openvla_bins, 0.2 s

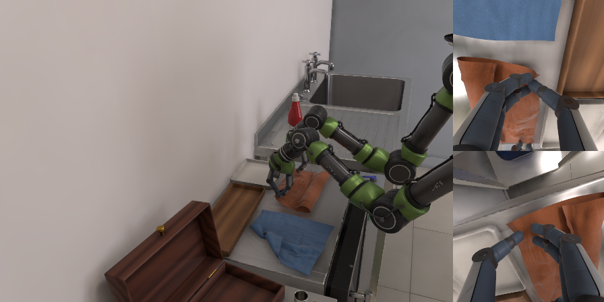R 279 62 1650, 5 89 45, 81 22 -54, 11, tips 0 -16 146, 12 12 147, -12 13 146. L 190 145 1469, 0 88 47, -90 -20 39, 0, tips 0 8 145, 12 -2 147, -12 -2 147. Base. Camera 856, -5 -89 -46

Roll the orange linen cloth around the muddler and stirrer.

127 136 132 128 128 126 56 128 128 128 128 132 128 128 129 127 128 128 128 128 128 128 0 128 128 128 128 128 128 128 128 128 128 128 128
